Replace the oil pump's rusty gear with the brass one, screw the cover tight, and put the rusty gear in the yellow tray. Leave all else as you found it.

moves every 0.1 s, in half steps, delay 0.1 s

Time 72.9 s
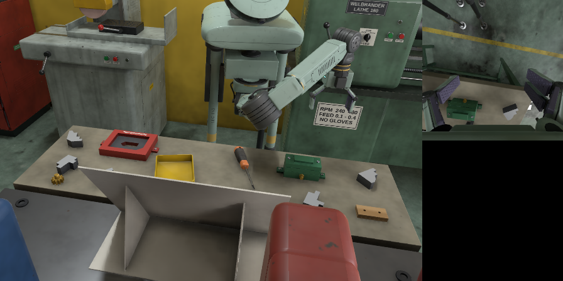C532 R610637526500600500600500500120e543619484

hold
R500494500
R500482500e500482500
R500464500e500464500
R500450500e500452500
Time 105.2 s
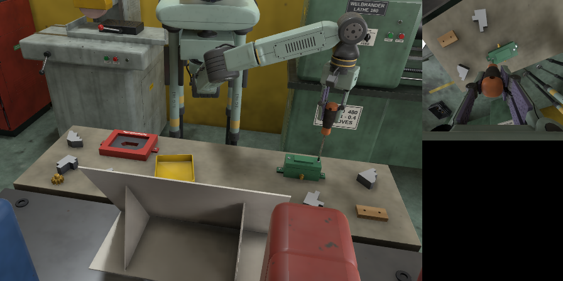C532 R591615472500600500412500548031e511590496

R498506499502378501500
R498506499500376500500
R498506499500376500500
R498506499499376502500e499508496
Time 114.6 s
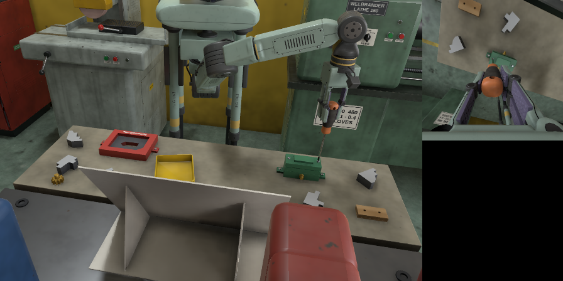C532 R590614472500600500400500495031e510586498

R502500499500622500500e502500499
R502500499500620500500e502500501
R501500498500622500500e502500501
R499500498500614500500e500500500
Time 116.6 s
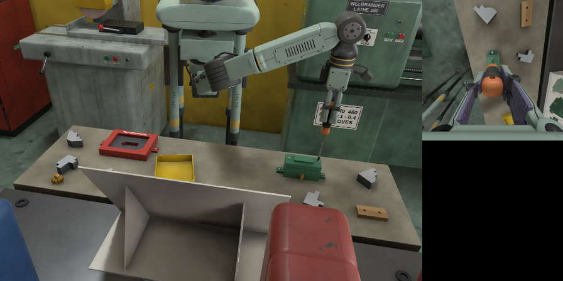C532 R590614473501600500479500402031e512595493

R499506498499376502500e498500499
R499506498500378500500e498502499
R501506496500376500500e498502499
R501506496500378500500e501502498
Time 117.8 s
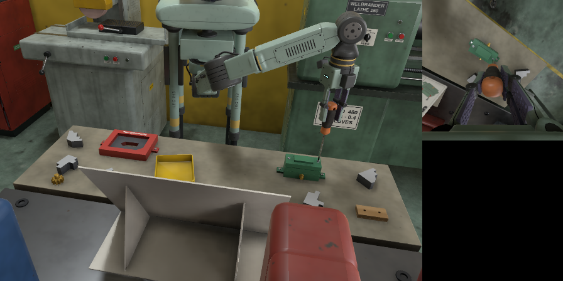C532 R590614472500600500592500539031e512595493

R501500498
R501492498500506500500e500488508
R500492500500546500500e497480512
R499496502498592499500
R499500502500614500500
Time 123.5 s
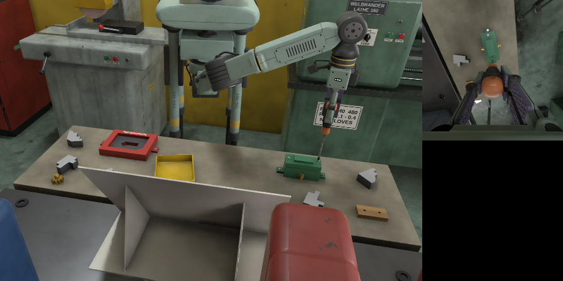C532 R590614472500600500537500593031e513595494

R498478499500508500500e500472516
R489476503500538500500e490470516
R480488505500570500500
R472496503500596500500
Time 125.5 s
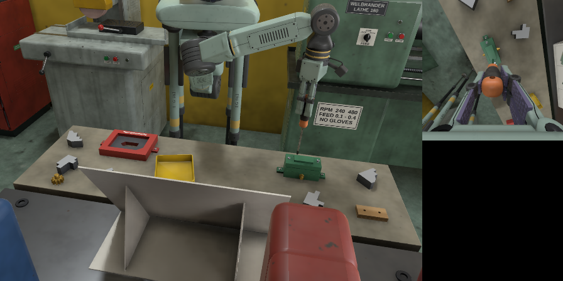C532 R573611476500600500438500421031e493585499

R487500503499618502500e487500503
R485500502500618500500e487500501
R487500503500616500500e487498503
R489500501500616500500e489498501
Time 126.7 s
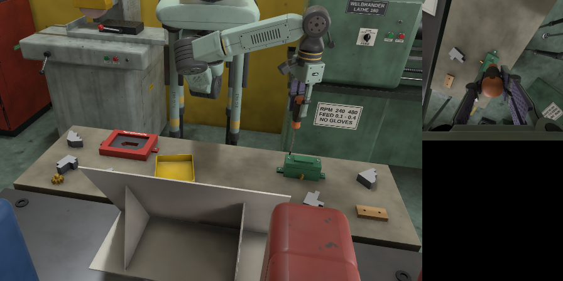C532 R569613476500600500471500596031e488585500

R500514500
hold
hold
R500506500
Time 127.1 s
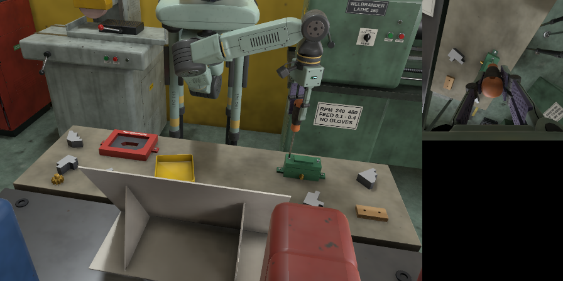C532 R568615476500600499472501596031e487586499

hold
R500506500502492501500
R499508502502450501500
R499508502502406501500
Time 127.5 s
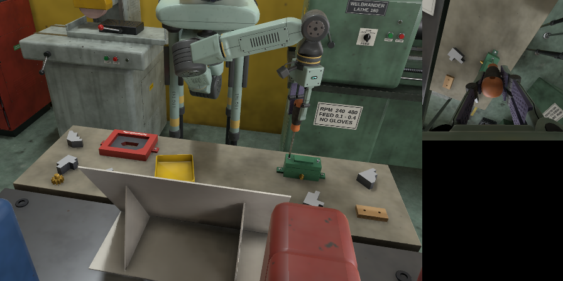C532 R568615476500600500466500594031e487586499

R499508504502384501500
R498508501502378501500e511546472
R498508501502378501500e510542476
R498508499502376501500e506526485
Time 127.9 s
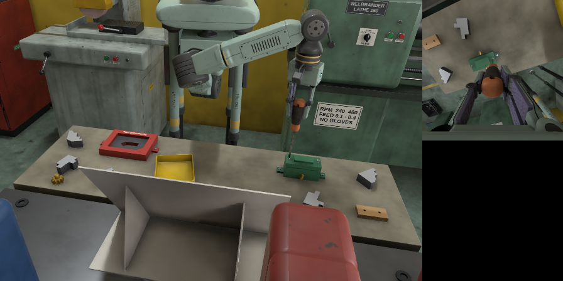C532 R568615477500600499408501539031e489593494

R498508499502380501500e500510494
R498506501501380502500e499504498
R498506499499378502500e498502499
R496506499502376501500e498502499
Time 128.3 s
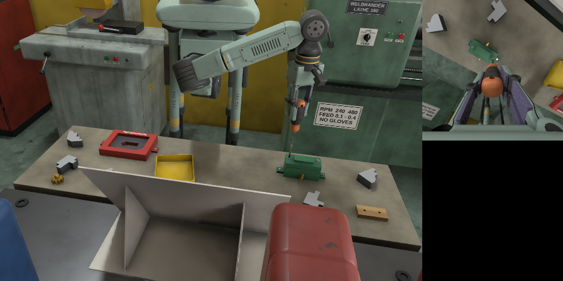C532 R568615477500600499410500456031e489596492

R497506497502376501500e498502499
R499506498500378500500e498502499
R499506498499378502500e498502499
R499506496500378500500e498502499
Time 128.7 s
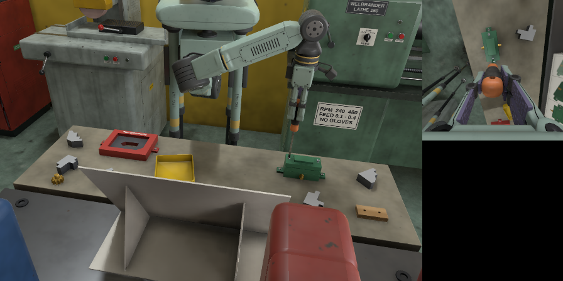C532 R567615477500600500477500403031e489596493

R499506496502376501500e501502498
R501506496500378500500e501502498
R501506496500378500500e501502498
R501506496500378500500e501504498
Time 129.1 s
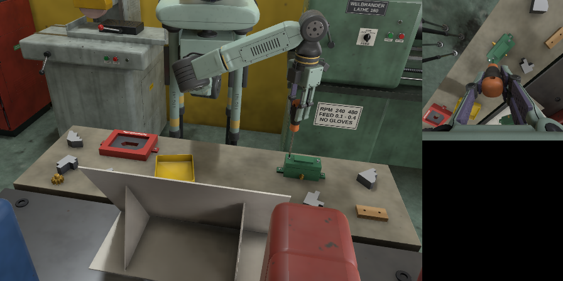C532 R567615476500600500560500420031e489596492

R503506497500378500500e502502499
R502506499500376500500e501502498
R504506499500376500500e502502499
R502506499500386500500e502502499
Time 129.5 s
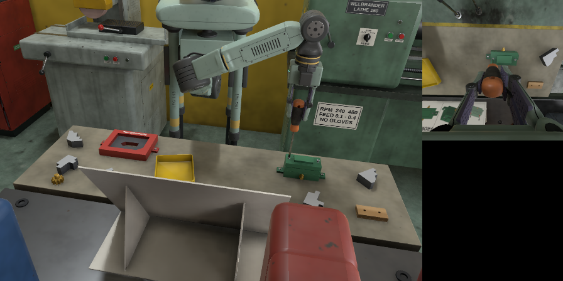C532 R568615476500600500600500496031e489596492

R502506499500426500500
R502506501500468500500
hold
hold
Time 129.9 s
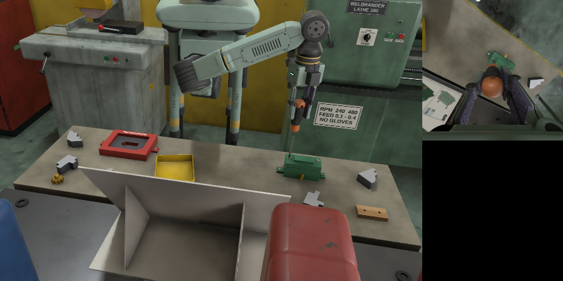C532 R568615476500600499592500538031e490596492

R501498498e499492504
R501492498502508501500e497484510
R498492499500548500500e492476514
R498498501498592499500e487468519
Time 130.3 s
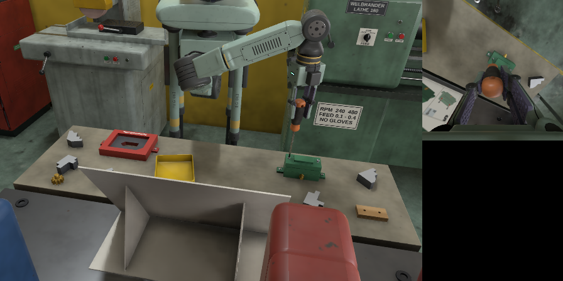C532 R568614476500600500594500533031e490595493

R498500501500616500500
R498500499501620498500
R498500501501622498500e493484513
R498500501500618500500e499504498
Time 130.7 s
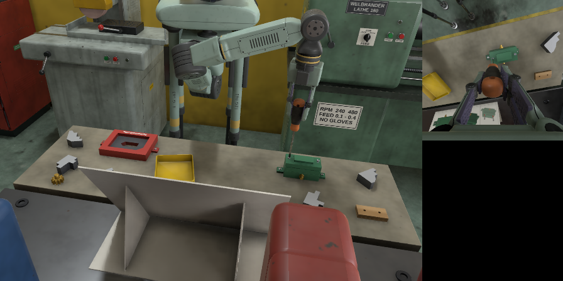C532 R568614476500600500592500462031e487588498

R499500502500618500500e500500500
R499498502500618500500e498498501
R499498504500618500500e501504496
R499500502500620500500e500498500
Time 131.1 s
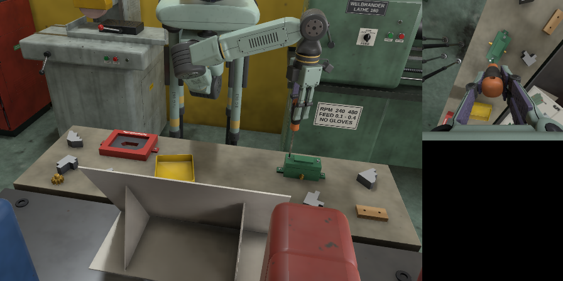C532 R567614476500600500521500402031e487587498

R501502502500622500500e502498501
R501500502500622500500e502504499
R501500502500620500500e502498501
R502498501500618500500e502498501
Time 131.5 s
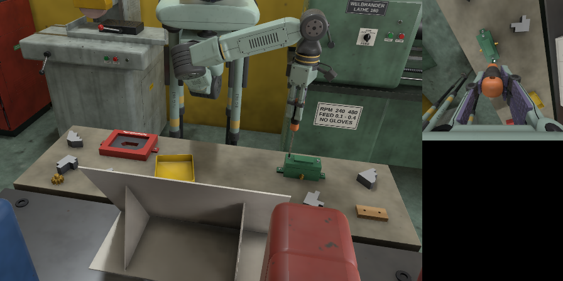C532 R567614477500600500437500422031e487588498

R502498501500618500500e502502499
R504500501500622500500e504500499
R502500501500620500500e504500499
R502500501500620500500e502500501
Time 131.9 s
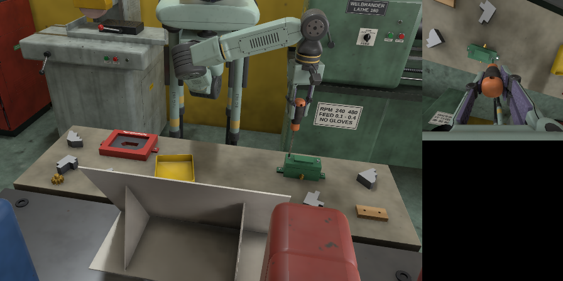C532 R568614477500600500400500497031e487588498

R502500499500622500500e502500499
R503500497500622500500e502500499
R501500498500618500500e501496502
R501502498500612500500
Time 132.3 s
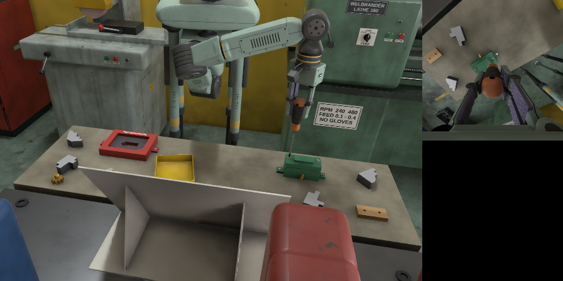C532 R568614477500600500426500567031e488588498

R501504498500574500500
R500508500500520500500
R499508502500456500500
R499506502502406501500e505540472
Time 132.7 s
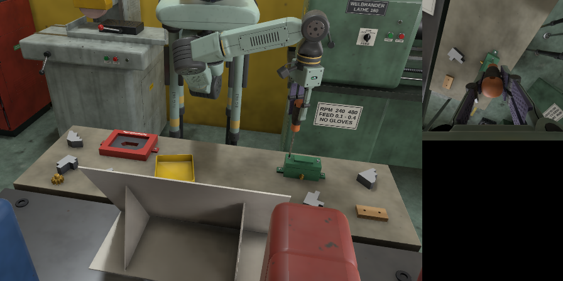C532 R568615476500600499467501594031e487585500

R499506502502382501500
R498506501502376501500e509536475
R498506501502376501500
R498506501502378501500
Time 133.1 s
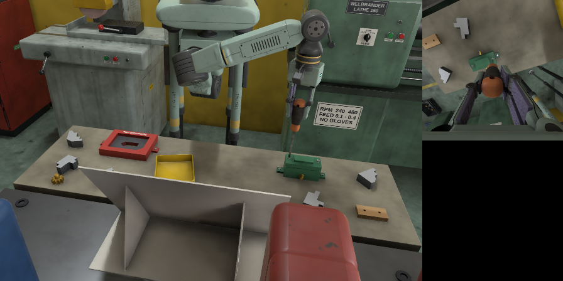C532 R568615477500600499408501540031e488592495

R498506499501378502500e507522487
R496506499502378501500e499508496
R496506499502378501500e496504499
R496506499502376501500e498502499
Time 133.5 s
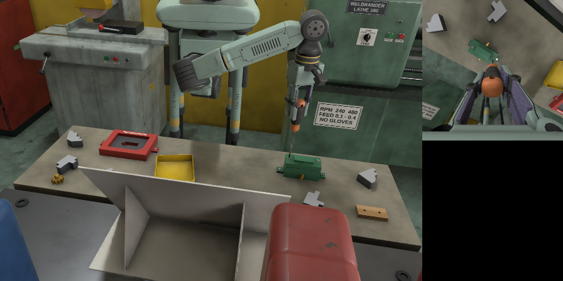C532 R568615477501600500411500454031e489596493

R499506498499378502500e498502499
R499506498499376502500e498502499
R499506496501376502500e498504499
R499506496502378501500e499504498
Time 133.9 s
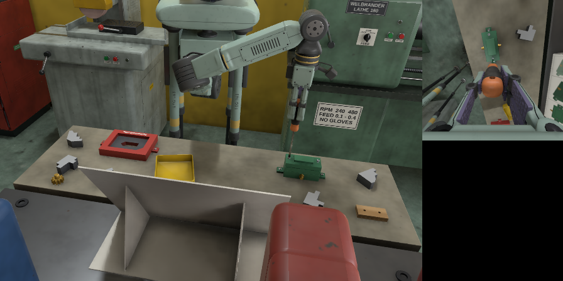C532 R567615477500600499478499402031e489596493

R499506496500378500500e499504498
R499506496500376500500e498504499
R501506496500376500500e500502500
R501506496500378500500e501502498
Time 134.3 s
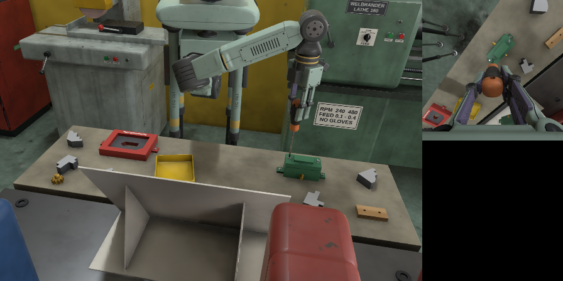C532 R567615476500600500560500420031e489596493

R503506497500376500500e501502498
R503506497500378500500e501502498
R502506499500376500500e502502499
R502506499500384500500e501504498
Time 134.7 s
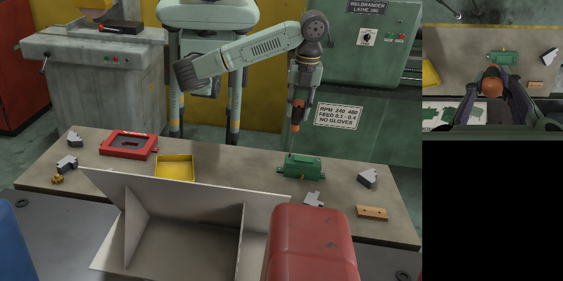C532 R568615476500600500600500496031e489596493

R502506499500428500500
R502506499500468500500
hold
R500506500
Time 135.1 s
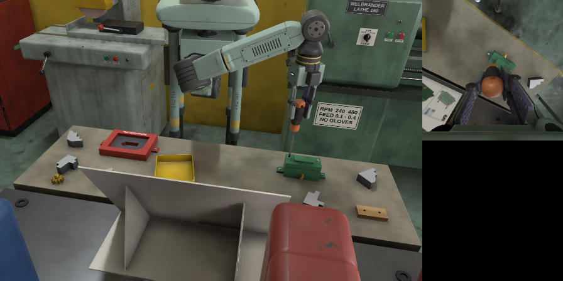C532 R568615476500600500592500538031e490596492

hold
R500500500e497492505
R501492498500508500500e497484510
R500492500500548500500e494476515
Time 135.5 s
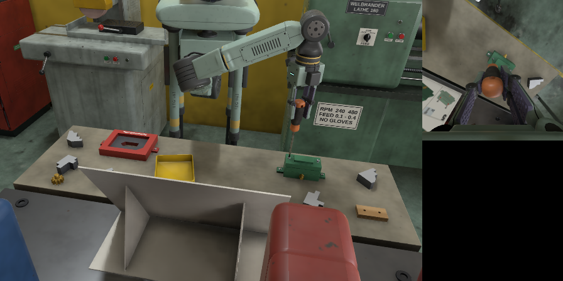C532 R568615476500600500593500538031e490596493

R498496501500592500500e489468520
R498502501500616500500
R498500499500620500500
R498500501500622500500e493482513
